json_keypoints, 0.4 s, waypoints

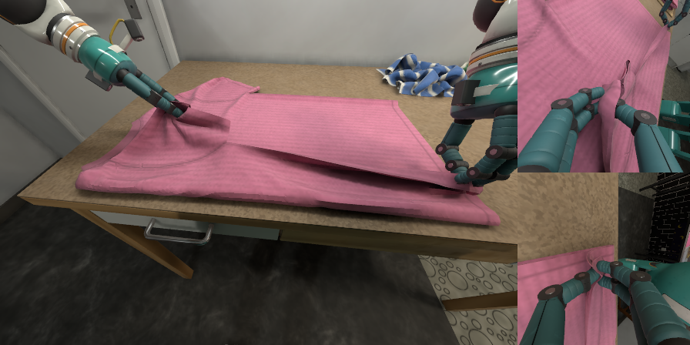R 381 -292 843, -64 -1 -77, -77 0 64, 0, tips 0 -14 143, 12 -2 144, -12 -2 142. L 492 208 859, 1 -71 -70, -81 -42 41, 0, tips 0 6 146, 12 -7 148, -12 -4 148. Base. Head 6 49. Camera 186 8 1041, 66 7 -75, 10 -100 0
{"right": {"points": [457.6, -291.2, 935.3, 388.3, -292.2, 836.8, 372.9, -292.2, 849.6], "thumb": [0.0, -14.3, 142.7], "index": [11.5, -1.9, 144.2], "middle": [-11.5, -2.0, 142.3]}, "left": {"points": [490.5, 293.4, 943.8, 484.1, 204.0, 863.3, 500.4, 212.4, 855.2], "thumb": [0.0, 6.3, 146.2], "index": [11.5, -7.3, 147.6], "middle": [-11.5, -3.9, 147.9]}, "base": [0.0, 0.0, 0.000], "head": [0.100, 0.851]}

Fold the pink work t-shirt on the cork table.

{"right": {"points": [457.6, -291.2, 934.0, 388.3, -292.1, 835.5, 373.0, -292.1, 848.4], "thumb": [0.0, 3.7, 133.7], "index": [11.5, -12.4, 137.2], "middle": [-11.5, -8.0, 137.8]}, "left": {"points": [490.6, 292.8, 942.8, 483.9, 203.6, 862.1, 500.8, 211.8, 854.2], "thumb": [0.0, -2.2, 140.2], "index": [11.5, 0.2, 143.1], "middle": [-11.5, 3.1, 142.9]}, "base": [0.1, -0.1, 0.000], "head": [0.113, 0.852]}
